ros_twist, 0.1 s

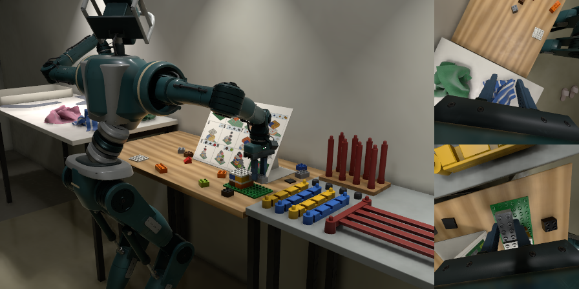R 295 -434 61, -1 0 -100, -100 4 1, 30. L 285 501 322, 9 -33 -94, -97 -24 -1, 40. Base. Camera -785 -1367 584, 66 70 -28, 73 -69 -1

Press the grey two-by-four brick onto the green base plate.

right_twist: {linear: {x: 0.005, y: -0.007, z: -0.041}, angular: {x: 0.00, y: 0.00, z: 0.00}}
right_gripper: {position: 0.000}
left_twist: {linear: {x: 0.000, y: 0.000, z: 0.000}, angular: {x: 0.00, y: 0.00, z: 0.00}}
left_gripper: {position: 0.040}
cmd_vel: {linear: {x: 0.000, y: 0.000}, angular: {z: 0.00}}
